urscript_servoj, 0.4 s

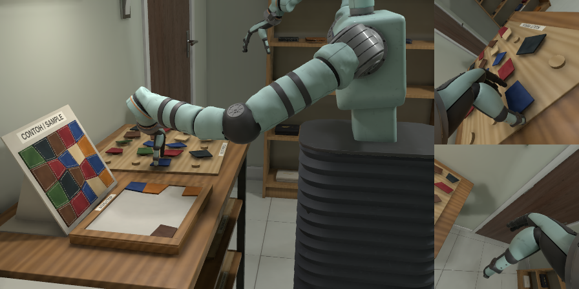R joints 32 142 -25 140 102 -51 90, 360 -377 274, 0 0 -100, 91 -42 0, 81, tips 13 -10 103, 18 89 104, 3 90 105. L joints 55 35 -35 68 110 -88 -33, 564 147 31, 0 0 -100, -11 99 0, 45, tips 12 -1 105, 13 -80 106, 5 -36 62. Torso joints 250. Base. Camera 146 1393 486, 19 -93 -30, -98 -20 0
servoj([0.5600, 2.4743, -0.4432, 2.4387, 1.7856, -0.8918, 1.5717]) # right
rq_move(0) # right
set_thumb([0.013, -0.010, 0.103]) # right
set_index([0.018, 0.089, 0.104]) # right
set_middle([0.003, 0.090, 0.105]) # right
servoj([0.9556, 0.6182, -0.6148, 1.1794, 1.9233, -1.5338, -0.5842]) # left
rq_move(113) # left
set_thumb([0.012, -0.001, 0.105]) # left
set_index([0.013, -0.080, 0.106]) # left
set_middle([0.005, -0.036, 0.062]) # left
set_torso([0.250])
set_base([0.000, 0.000, 0.0000])

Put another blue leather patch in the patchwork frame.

servoj([0.9459, 0.6121, -0.6152, 1.1737, 1.9143, -1.5236, -0.5973]) # left
rq_move(138) # left
set_thumb([0.012, -0.007, 0.105]) # left
set_index([0.013, -0.074, 0.106]) # left
set_middle([0.005, -0.036, 0.063]) # left
